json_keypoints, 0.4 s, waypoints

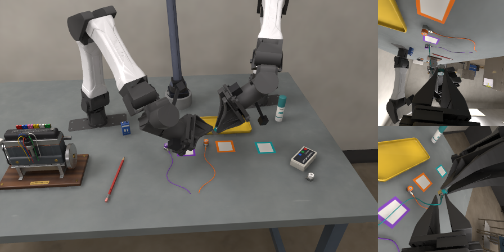R 321 26 108, 2 85 -53, 49 45 74, 18. L 323 62 105, -1 -83 -55, 100 1 -2, 14. Camera 1022 -174 656, -79 16 -59, 21 98 -1
{"right": {"points": [318.1, -75.5, 171.3, 311.1, 17.5, 93.4, 330.0, 34.8, 121.9]}, "left": {"points": [323.9, 162.4, 171.5, 340.1, 62.3, 105.1, 305.8, 62.1, 105.9]}}

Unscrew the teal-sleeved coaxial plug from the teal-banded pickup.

{"right": {"points": [317.9, -74.5, 171.4, 303.6, 22.9, 100.1, 338.2, 30.9, 114.3]}, "left": {"points": [323.8, 162.2, 171.7, 334.9, 62.2, 105.3, 310.7, 62.0, 105.8]}}
